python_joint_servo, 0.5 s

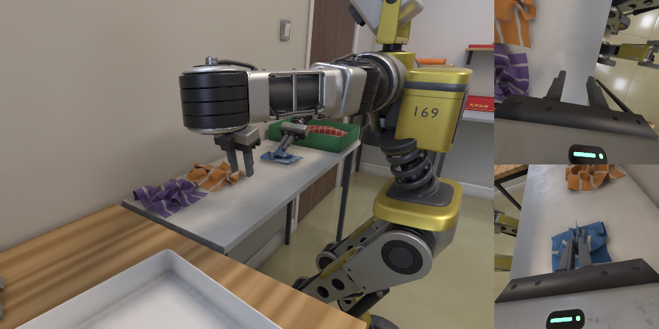R joints 39 58 -54 87 -55 65 -87, 435 -201 49, 1 84 -55, 100 -1 0, 8. L joints 95 78 -101 135 -86 73 -35, 303 230 123, 0 -24 -97, -100 1 0, 40. Torso joints 335. Base. Camera -150 805 413, 57 -75 -35, -79 -61 1
right.servo_j([0.689, 1.018, -0.949, 1.516, -0.967, 1.131, -1.510])
right.gripper.move(0.008)
left.servo_j([1.664, 1.369, -1.768, 2.359, -1.494, 1.279, -0.612])
left.gripper.move(0.040)
torso.move(0.335)
base.move(0.000, 0.000, 0.000)

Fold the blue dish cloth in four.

right.servo_j([0.680, 1.024, -0.943, 1.491, -0.956, 1.148, -1.540])
right.gripper.move(0.046)
